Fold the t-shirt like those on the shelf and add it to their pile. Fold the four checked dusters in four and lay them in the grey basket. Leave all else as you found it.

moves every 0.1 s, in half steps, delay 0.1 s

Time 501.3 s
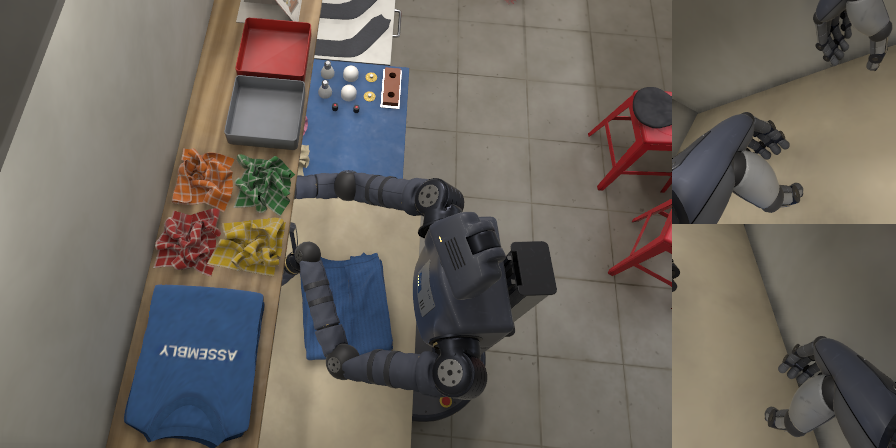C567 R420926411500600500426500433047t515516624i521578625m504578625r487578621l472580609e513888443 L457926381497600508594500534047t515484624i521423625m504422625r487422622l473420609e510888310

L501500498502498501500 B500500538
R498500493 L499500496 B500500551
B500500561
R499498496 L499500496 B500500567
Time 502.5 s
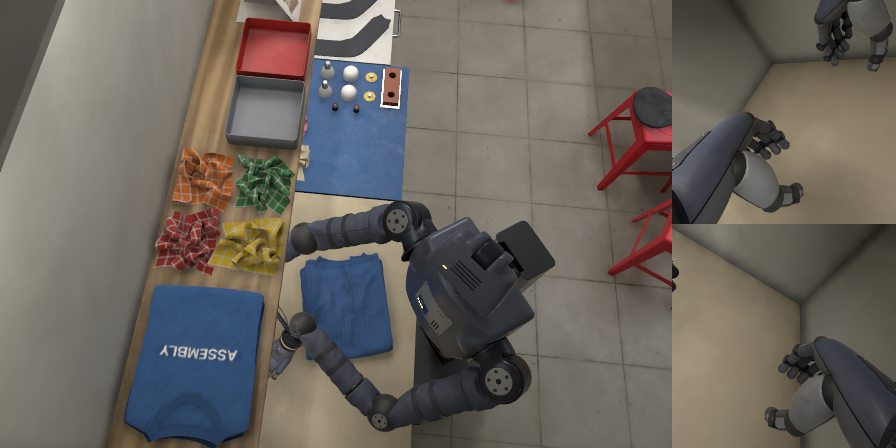C567 R412926329500600500463500407047t515516624i521578625m504578625r487578621l472580609e481888399 L458926318493600507569500573047t515484624i521423625m504422625r487422622l473420609e536888278

L499500504 B488500504
B477500509
B466500514
B456499519
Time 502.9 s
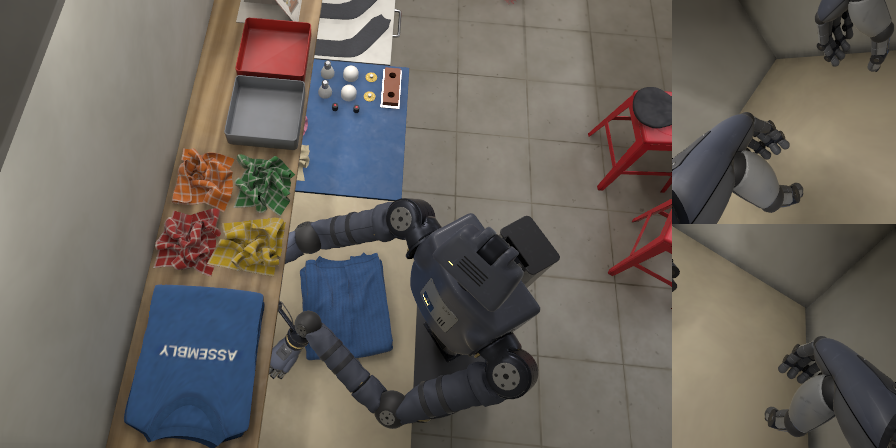C567 R418927330501600500465500406047t515516624i521578625m504578625r487578621l472580609e485888400 L464927320494600506567500574047t515484624i521423625m504422625r487422622l473420609e542888280

B448499523
R503498499 L503498499 B442499524
B438499525
B435498527
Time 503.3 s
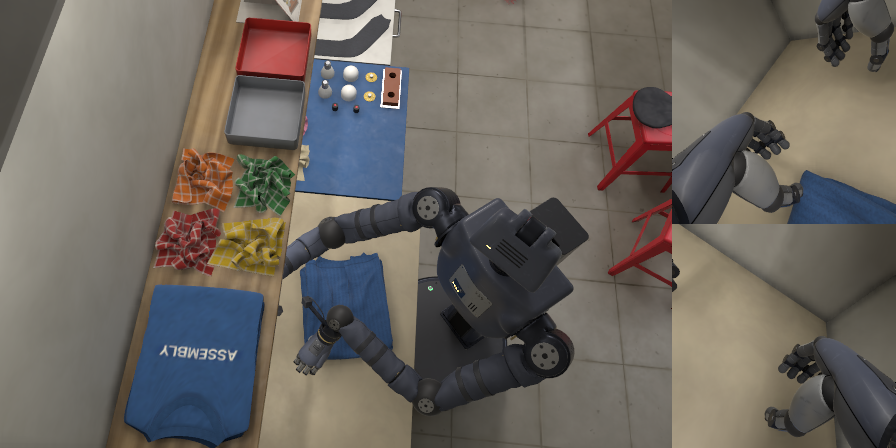C567 R441926330500600500472500404047t515516624i521578625m504578625r487578621l472580609e502888404 L488926323493600506562500578047t515484624i521423625m504422625r487422622l473420609e566888288

B435498527
B436498526
B439499524
B444499522
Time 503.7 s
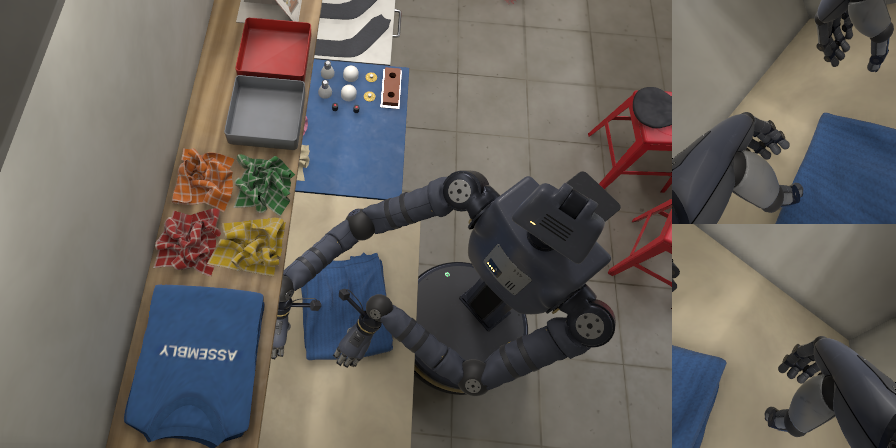C567 R468926331500600500480500402047t515516624i521578625m504578625r487578621l472580609e522888410 L515926328492600505555500583047t515484624i521423625m504422625r487422622l473420609e596888300

B452499520
B460499517
R496502499 L496502499 B469499512
B480500507
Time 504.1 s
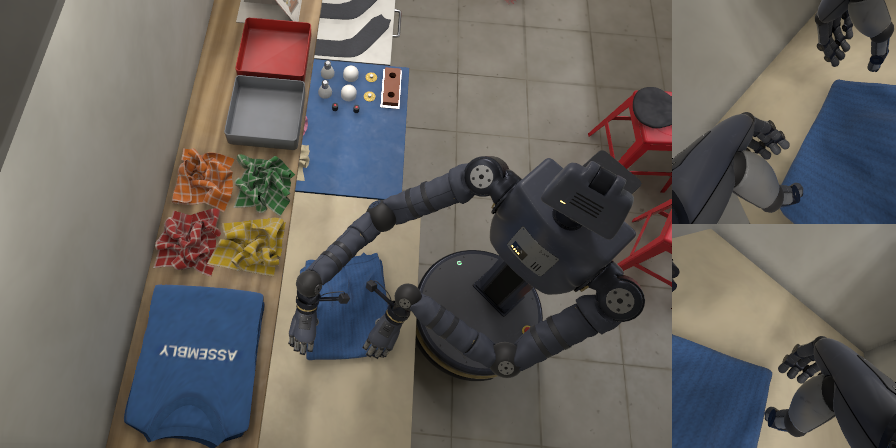C567 R487926335500600500486500401047t515516624i521578625m504578625r487578621l472580609e538888417 L535926334492600504550500587047t515484624i521423625m504422625r487422622l473420609e619888312

B491500503
hold
hold
hold
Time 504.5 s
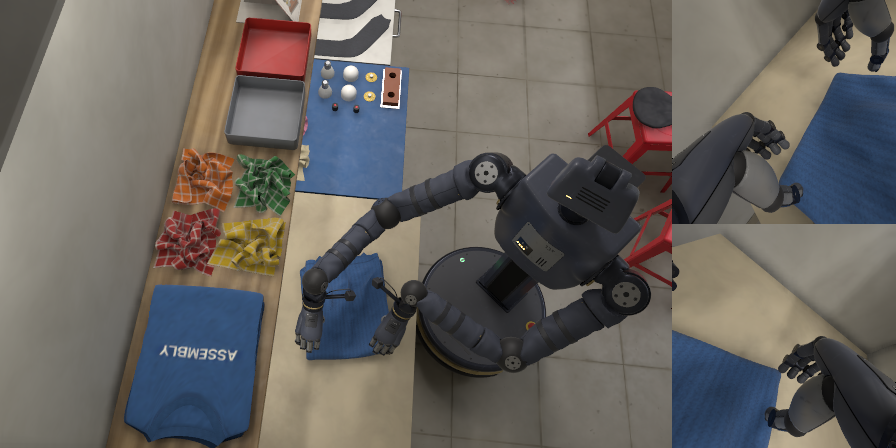C567 R490926336500600500486500401047t515516624i521578625m504578625r487578621l472580609e541888419 L537926336492600504549500587047t515484624i521423625m504422625r487422622l473420609e624888315

hold
hold
L502500501
hold
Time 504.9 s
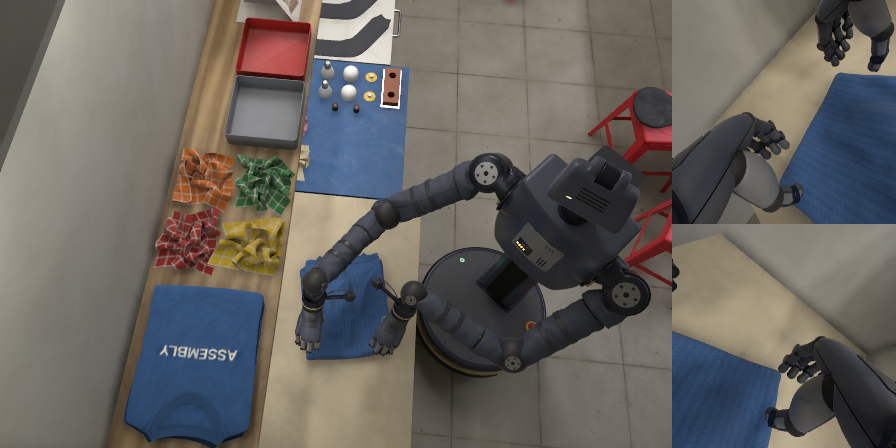C567 R490926336500600500487500401047t515516624i521578625m504578625r487578621l472580609e541888419 L538926336492600504549500587047t515484624i521423625m504422625r487422622l473420609e624888315

hold
hold
R503504492503498499500 L502504494502496501500
R506510483503494499500 L502510488503490499500e500494494
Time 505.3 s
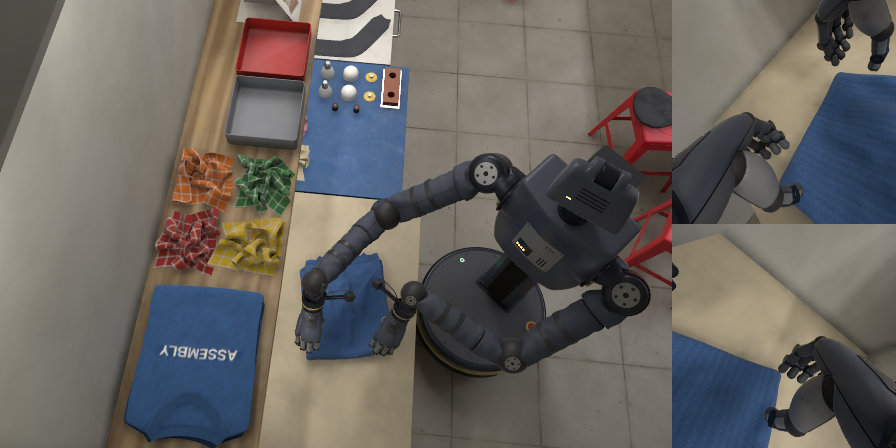C567 R490926335500600500487500401047t515516624i521578625m504578625r487578621l472580609e541888419 L538926336492600505549500587047t515484624i521423625m504422625r487422622l473420609e624888315

R508514475503492499500 L501514484504488499500e497490490
R510518472505492498500 L503516480504486499500e499494491
R510518470505492498500 L505518480504484499500e500496494
R510518470505492498500 L505518480506484500500e502496494
